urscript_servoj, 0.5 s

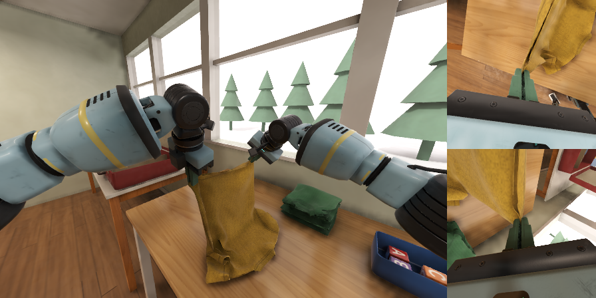R joints 134 21 -80 55 78 -61 -107, 796 -149 281, 70 26 -66, 34 70 63, 3. L joints 142 14 -79 75 83 -101 17, 612 61 286, 38 4 -92, -63 -72 -30, 3. Torso joints 323. Base. Head -3 15. Camera 234 -4 473, 96 -5 -26, -5 -100 0
servoj([2.3411, 0.3664, -1.3956, 0.9516, 1.3657, -1.0605, -1.8641]) # right
rq_move(249) # right
servoj([2.4757, 0.2399, -1.3802, 1.3149, 1.4476, -1.7638, 0.2892]) # left
rq_move(249) # left
set_torso([0.323])
set_base([0.000, 0.000, 0.0000])
set_head([-0.0509, 0.2612])

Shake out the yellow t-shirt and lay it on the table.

servoj([2.2801, 0.2502, -1.4183, 0.7950, 1.3392, -0.9590, -1.9057]) # right
rq_move(248) # right
servoj([2.4005, 0.2522, -1.3985, 1.1968, 1.4512, -1.7428, 0.1419]) # left
rq_move(255) # left
